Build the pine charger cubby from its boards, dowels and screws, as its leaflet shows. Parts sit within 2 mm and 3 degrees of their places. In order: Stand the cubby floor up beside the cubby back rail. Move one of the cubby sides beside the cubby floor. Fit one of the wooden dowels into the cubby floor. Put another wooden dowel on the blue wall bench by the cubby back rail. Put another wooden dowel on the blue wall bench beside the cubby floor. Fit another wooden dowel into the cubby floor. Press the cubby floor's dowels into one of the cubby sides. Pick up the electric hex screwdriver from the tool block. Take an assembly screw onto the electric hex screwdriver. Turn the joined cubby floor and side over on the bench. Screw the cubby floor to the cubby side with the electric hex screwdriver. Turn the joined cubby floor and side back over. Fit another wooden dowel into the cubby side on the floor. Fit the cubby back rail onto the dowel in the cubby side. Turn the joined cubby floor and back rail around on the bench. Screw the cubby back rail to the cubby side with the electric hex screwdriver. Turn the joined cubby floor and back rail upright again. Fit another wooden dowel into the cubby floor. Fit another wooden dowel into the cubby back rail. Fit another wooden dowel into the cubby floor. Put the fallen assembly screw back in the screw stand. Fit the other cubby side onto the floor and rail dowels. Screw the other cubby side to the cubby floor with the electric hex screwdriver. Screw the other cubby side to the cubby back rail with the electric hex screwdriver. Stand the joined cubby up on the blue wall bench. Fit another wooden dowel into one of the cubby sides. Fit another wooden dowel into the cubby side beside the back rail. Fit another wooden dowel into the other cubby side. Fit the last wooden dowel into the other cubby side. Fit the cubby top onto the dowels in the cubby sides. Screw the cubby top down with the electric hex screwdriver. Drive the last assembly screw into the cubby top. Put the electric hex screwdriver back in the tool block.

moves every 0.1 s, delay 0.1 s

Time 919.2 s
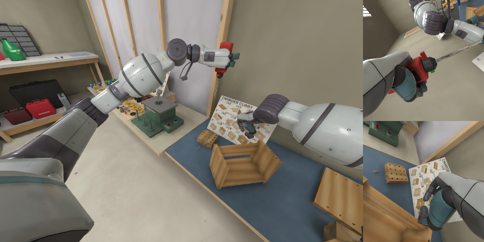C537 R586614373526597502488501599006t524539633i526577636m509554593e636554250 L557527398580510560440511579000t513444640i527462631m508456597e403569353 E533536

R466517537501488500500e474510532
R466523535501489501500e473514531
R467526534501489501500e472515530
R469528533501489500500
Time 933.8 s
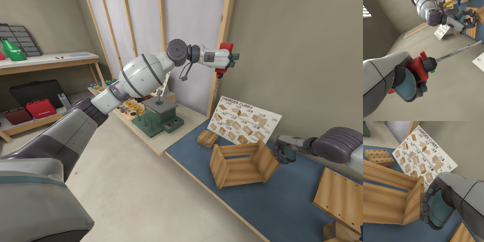C537 R618624340499600501523499597000t522547630i528567632m509554587e653561207 L557527398580510559440511579000t513444640i527462631m508456597e404570354 E533536

Rt503503501m500500501
hold
R499504500
hold
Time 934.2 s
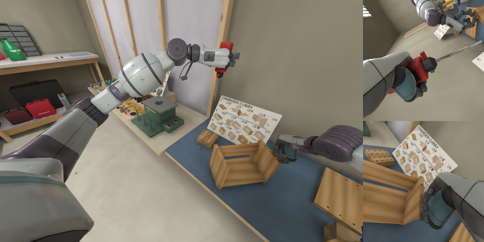C537 R617624339500600500523500597000t522547632i528566634m509554588e652561207 L557527398580510559440511579000t513444640i527462631m508456597e403570353 E533536

Rt501502500i500499500
Rt500500499i500500499
Rt500499500i500501500
hold
Rt500498501i500502501
hold
Rt500494501i499504500
Rt500493501
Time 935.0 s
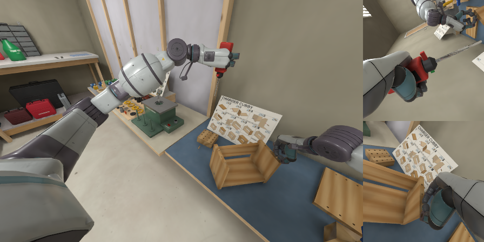C537 R617624339500600500523500597000t522547631i528568634m509554588e652561207 L557527398580510559440511579000t513444640i527462631m508456597e403569353 E533536

R500503499
Rt501495501i500502500
Rt502500501i500503501m500500502
Rt502502501m500500503
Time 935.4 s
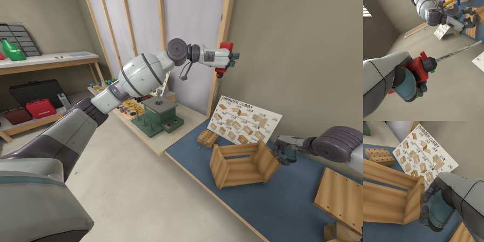C537 R617625339500600500523500597002t522540632i527571634m509554588e652561206 L557527398580510559440511579000t513444640i527462631m508456597e403569353 E533536

Ri499502501m500500504
hold
R500499500
R500495500i500501500
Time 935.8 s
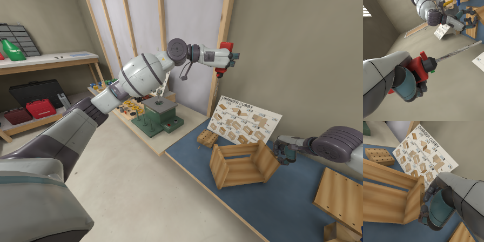C537 R617625339500600500523500597002t524542633i527574635m509554592e652561207 L557527398580510559440511579000t513444640i527462631m508456597e403569353 E533536

R500492500
R500491500
R500493500
hold
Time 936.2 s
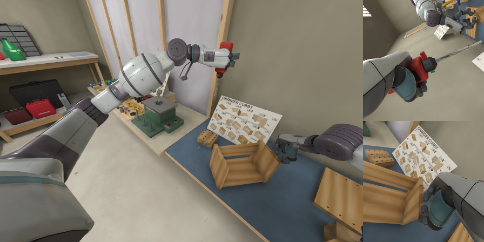C537 R617622339500600500523500597002t524542633i527575635m509554592e652560207 L557527398580510559440511579000t513444640i527462631m508456597e403570353 E533536

hold
hold
R500490499
R500482499e501489501
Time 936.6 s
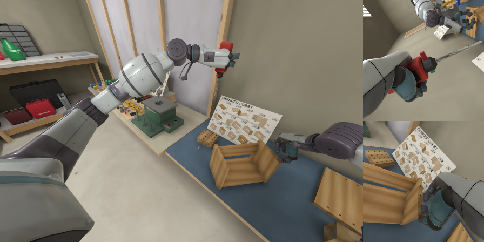C537 R617621339500600500523500597002t524542633i527575635m509554592e652560207 L557527398580510559440511579000t513444640i527462631m508456597e403570353 E533536

R500484500
hold
hold
hold
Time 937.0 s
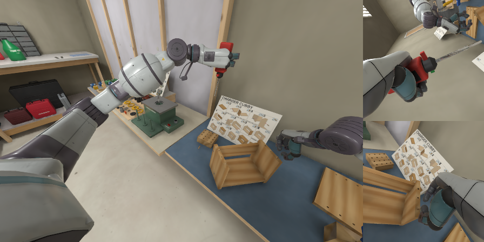C537 R617616339500600500523500597002t524542633i527575635m509554592e653557207 L557527398580510559440512579000t513444640i527462631m508456597e403570353 E533536

hold
hold
B500501500
B501506500
B503512500
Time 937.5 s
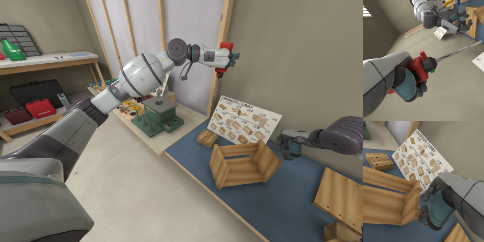C537 R617616339500600500523500597002t524542633i527575635m509554592e653557207 L557527398580510559440511579000t513444640i527462631m508456597e403569353 E533536

B505518500
B506524500
B506529501
B507533501
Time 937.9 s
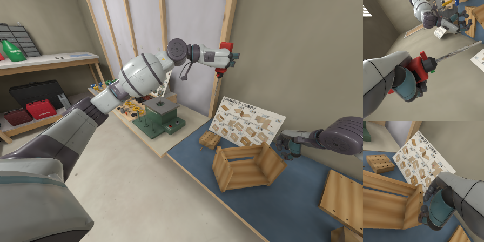C537 R617616339499600500523500597002t524542633i527575635m509554592e652557207 L557527398580510560440511579000t513444640i527462631m508456597e403569353 E533536

B508536501
B509537500
B509537500
B509536500
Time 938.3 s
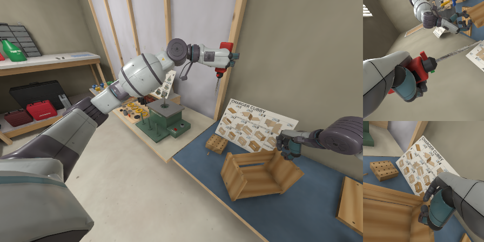C537 R617616339500600500523500597002t524542633i527575635m509554592e653557207 L557527398580510559440511579000t513444640i527462631m508456597e403569353 E533536

B508534500
B507531500
B506527501
B505522501
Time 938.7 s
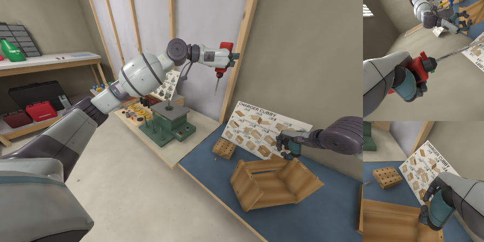C537 R617616339500600500523500597002t524542633i527575635m509554592e653557206 L557527398580510559440512579000t513444640i527462631m508456597e404569353 E533536

B503516500
B502510500
hold
hold
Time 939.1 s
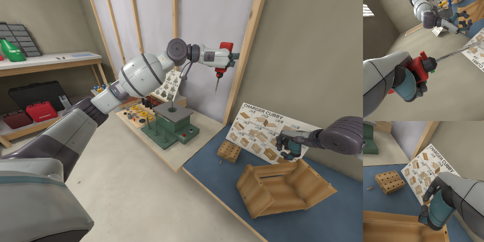C537 R617616339500600500523500597002t524542633i527575635m509554592e653557206 L557527398580510559440512579000t513444640i527462631m508456597e404570353 E533536

hold
hold
hold
hold
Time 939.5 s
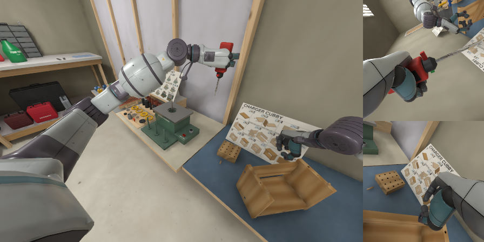C537 R617616339500600500523500597002t524542633i527575635m509554592e652557207 L557527398580510559440511579000t513444640i527462631m508456597e403570353 E533536

hold
hold
hold
R493492495497494499500t501497500i500502500
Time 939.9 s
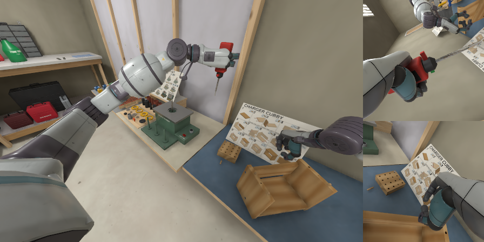C537 R617616339500600500523500597002t524542633i527575635m509554592e653557207 L557527398580510559440512579000t513444640i527462631m508456597e403569353 E533536

R486484491495488498500i500503500
R481482489493484497500t500497500
R479487488492483497500
R478490487491482497500
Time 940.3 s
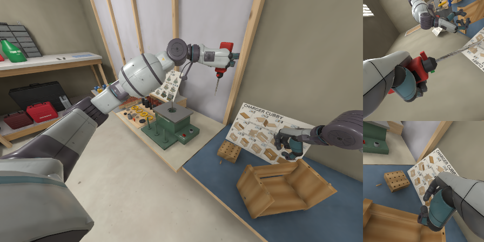C537 R613611336503600494510505599006t524539633i527577635m509554592e653553207 L557527398580510559440511579000t513444640i527462631m508456597e403570353 E533536

R479490487491482497500
R479490488491482497500e497487515
R480491489491482497500e497487515
R481492491491482497500
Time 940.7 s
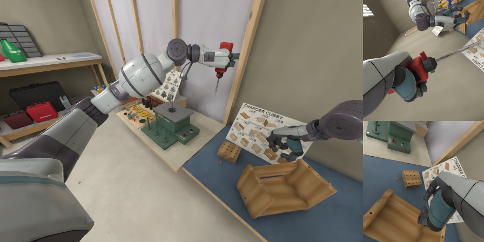C537 R604607331510598484485517597007t524539633i527578635m509554592e652549212 L557527398580510559440511579000t513444640i527462631m508456597e403570353 E533536

R482494493491482497500
R483494495491483496500
R483495496491483496500
R484496496491482497500
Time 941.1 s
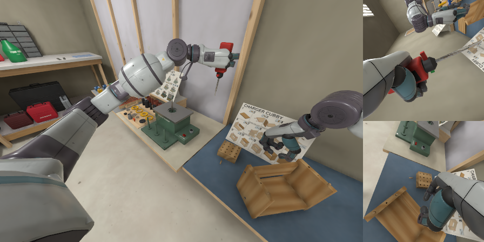C537 R598604328520595476463530588007t524539633i527578635m509554592e650546219 L557527398580510559440511579000t513444640i527462631m508456597e403570353 E533536

R485497497491482497500
R486497498491483497500e491492525
R486497499491483497500e491491524
R486498500491482497500
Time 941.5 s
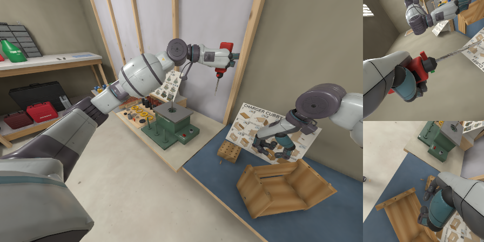C537 R592603326531591471444541572007t524539633i527578635m509554592e647543228 L557527398580510559440511579000t513444640i527462631m508456597e403569353 E533536

R487498500491482496500
R487499500491483496500
R488499500492483497500
R488499500492483497500
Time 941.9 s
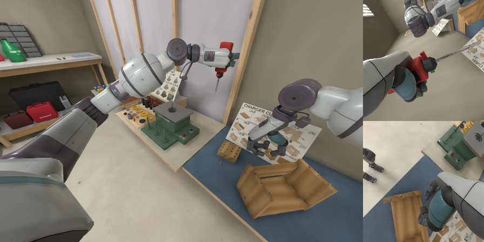C537 R587602326542585470431552550007t524539633i527578635m509554592e643541238 L557527398580510559440511579000t513444640i527462631m508456597e403569353 E533536

R488499500491483496500
R488499501491483496500e485493525
R487500501491482497500e484493525
R488499502492482497500
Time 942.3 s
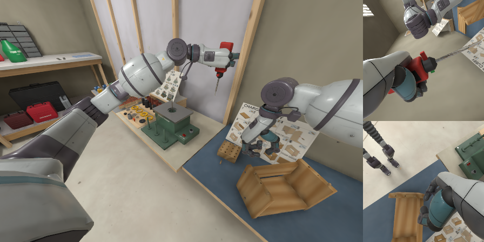C537 R582601326553580472424560525007t524539633i527578635m509554592e638540248 L557527398580510559440511579000t513444640i527462631m508456597e403569353 E533536

R489500502492483496500
R490500501492483496500
R489501501491483496500
R489500502491483497500
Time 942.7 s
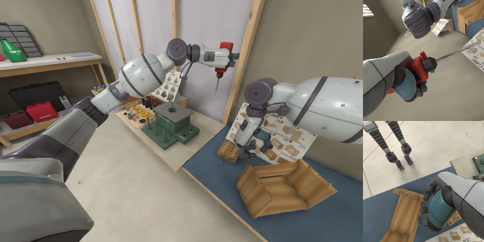C537 R578601327563574478424564498007t524539633i527578635m509554592e632538257 L557527398580510559440511579000t513444640i527462631m508456597e403569353 E533536

R489500502491483497500e482485520
R489501502492482496500e481476519
R489500502492482496500e479472519
R489502501492483496500e478473518
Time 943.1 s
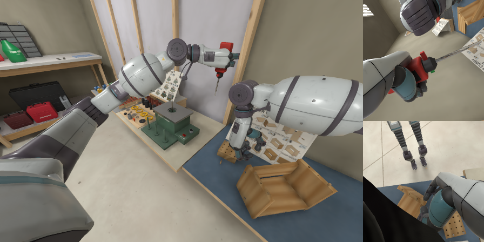C537 R574601329571569486430566472007t524539633i527578635m509554592e624533265 L557527398580510559440511579000t513444640i527462631m508456597e403569353 E533536

R490501501491483497500e477472517
R491501502491483497500e476475517
R491502502492483497500e478484516
R491502502492483497500
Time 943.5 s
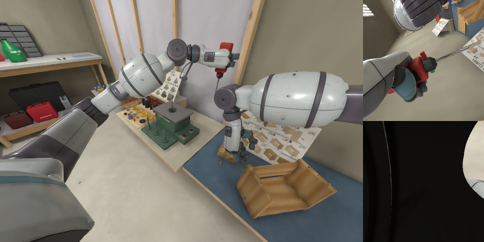C537 R571602330576565497444564448007t524539633i527578635m509554592e615523273 L557527398580510559440512579000t513444640i527462631m508456597e403570353 E533536

R490502502492482497500
R491503502492483497500
R491503502492483496500e481497514
R492504502491483496500e477485513
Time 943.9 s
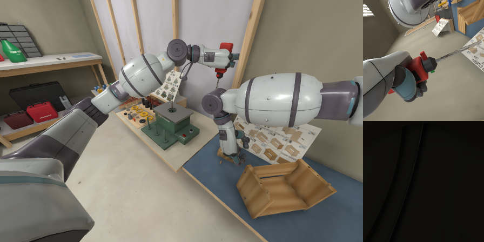C537 R567603332578562509462559429007t524539633i527578635m509554592e608521278 L557527398580510559440511579000t513444640i527462631m508456597e403570353 E533536

R491504503491482496500e476481512
R491504503492482497500e480487510
R492507502492483497500
R494506504492483497500
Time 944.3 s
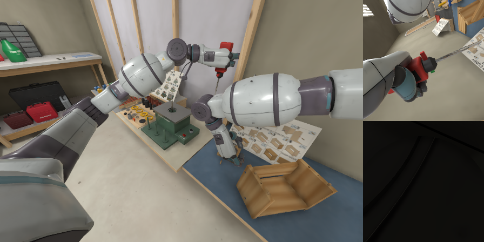C537 R563604333577560522485551415007t524539633i527578635m509554592e600516283 L557527398580511559440512579000t513444640i527462631m508456597e404569353 E533536

R493508504492483497500
R493509505492482496500
R493510505492482496500
R494513505492483496500
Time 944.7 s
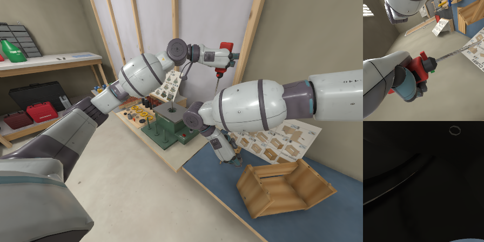C537 R560607336573560534509541409007t524539633i527578635m509554592e594517287 L557527398580510559440511579000t513444640i527462631m508456597e403569353 E533536

R495516507492483497500
R497523510492482497500e494521508
R499530513492482497500e500534507
R500539515492483497500e504547506
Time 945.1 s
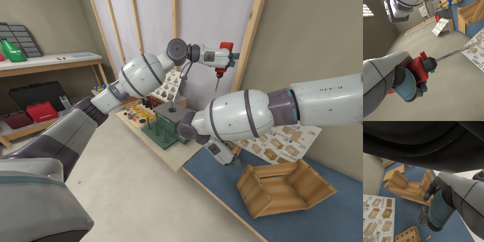C537 R558614339566561544533529410007t524539633i527578635m509554592e590521290 L557527398580510559440511579000t513444640i527462631m508456597e404569353 E533536

R502544518492483497500e502550505
R502548519492482497500e503552502
R502547519493482496500e500547501
R502548518493482497500e500546499
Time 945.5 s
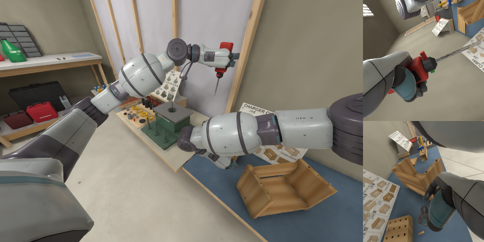C537 R559632347556565551555516418007t524539633i527578635m509554592e591541292 L557527398580510559440511579000t513444640i527462631m508456597e403569353 E533536

R502548519493481497500e500543498
R503548520493481497500e501543495
R502548518494483497500e500542494
R502542513496488498500e500537493
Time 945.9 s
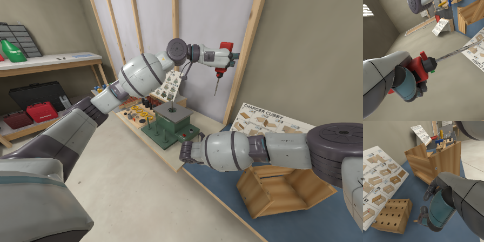C537 R559652355546569556575504434007t524539633i527578635m509554593e590559292 L557527398580511559440511579000t513444640i527462631m508456597e403569353 E533536

R501535507498493499500e499531494
R500520503500496500500
R500508500
hold
